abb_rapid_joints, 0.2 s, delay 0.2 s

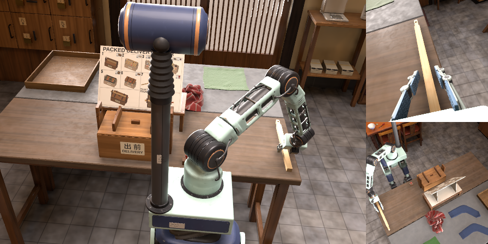R joints 49 58 -5 94 89 32 -131, 515 -411 828, 61 0 -79, 0 -100 0, 49. Torso joints 405. Base. Camera -884 44 1931, 82 3 -58, 7 -100 5
MoveAbsJ [48.8,57.9,-5.0,94.5,89.0,32.4,-131.2], vmax, fine, tool0;
g_MoveTo 48.5;
Set_torso [405.4];
Set_base [0.0,0.0,0.0];

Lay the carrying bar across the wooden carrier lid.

MoveAbsJ [48.8,58.3,-4.9,94.2,89.3,32.1,-131.5], vmax, fine, tool0;
Set_base [0.0,0.2,0.0];
